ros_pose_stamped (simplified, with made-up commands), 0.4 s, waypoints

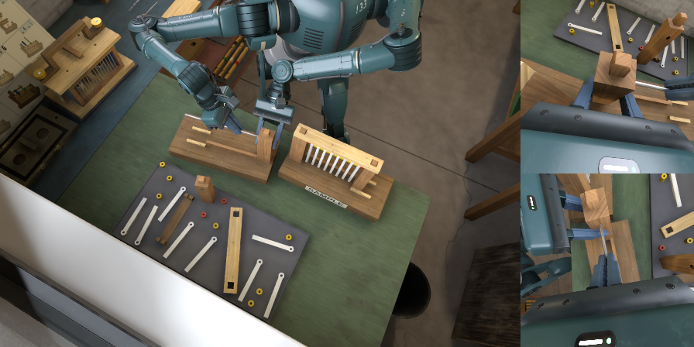R 321 -331 1030, 26 42 -87, 86 -51 1, 4. L 362 -254 989, 64 -38 -66, -51 -86 0, 43. Base. Camera 825 -390 1907, -37 10 -92, 22 98 1
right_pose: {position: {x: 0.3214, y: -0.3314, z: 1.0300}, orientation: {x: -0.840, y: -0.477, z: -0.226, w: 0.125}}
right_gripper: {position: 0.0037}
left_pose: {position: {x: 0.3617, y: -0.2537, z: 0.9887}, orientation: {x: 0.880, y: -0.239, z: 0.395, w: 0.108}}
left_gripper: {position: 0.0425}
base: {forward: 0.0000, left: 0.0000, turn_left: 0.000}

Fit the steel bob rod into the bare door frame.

right_pose: {position: {x: 0.3296, y: -0.3188, z: 1.0300}, orientation: {x: -0.839, y: -0.477, z: -0.231, w: 0.126}}
right_gripper: {position: 0.0002}
left_pose: {position: {x: 0.3586, y: -0.2586, z: 0.9887}, orientation: {x: 0.879, y: -0.241, z: 0.395, w: 0.114}}
left_gripper: {position: 0.0326}
base: {forward: 0.0001, left: 0.0000, turn_left: 0.000}
